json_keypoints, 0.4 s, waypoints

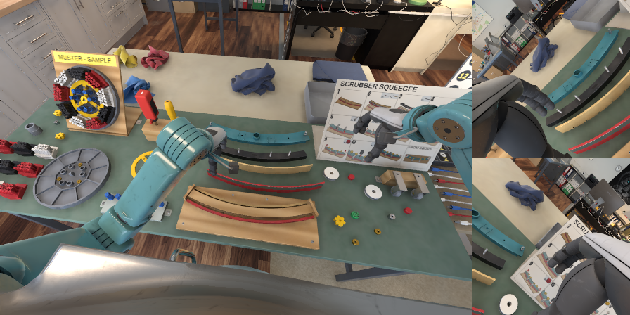R 463 -271 264, 4 0 -100, 100 6 4, 76, tips 15 1 124, 21 91 126, 4 92 125. L 406 104 204, 3 0 -100, -100 6 -3, 75, tips 15 -2 124, 21 -91 126, 4 -92 125. Base. Camera 102 10 651, 57 8 -82, 14 -99 0
{"right": {"points": [458.5, -271.4, 384.1, 415.4, -274.0, 262.3, 510.8, -267.9, 266.0], "thumb": [15.2, 1.2, 124.4], "index": [21.1, 91.4, 125.5], "middle": [4.1, 92.4, 125.3]}, "left": {"points": [402.2, 104.0, 323.5, 358.8, 107.3, 202.0, 453.6, 101.6, 205.2], "thumb": [15.4, -1.8, 124.4], "index": [21.1, -91.4, 125.5], "middle": [4.2, -92.3, 125.3]}, "base": [0.0, 0.0, 0.000]}

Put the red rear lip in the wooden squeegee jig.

{"right": {"points": [440.4, -219.8, 297.1, 420.8, -222.7, 175.0, 480.1, -213.6, 180.1], "thumb": [15.2, 19.7, 124.5], "index": [21.1, 72.8, 125.6], "middle": [4.1, 72.5, 125.3]}, "left": {"points": [411.8, 96.4, 261.0, 391.8, 99.7, 139.0, 451.0, 91.3, 143.8], "thumb": [15.3, -19.9, 124.5], "index": [21.1, -72.9, 125.6], "middle": [4.2, -72.4, 125.3]}}
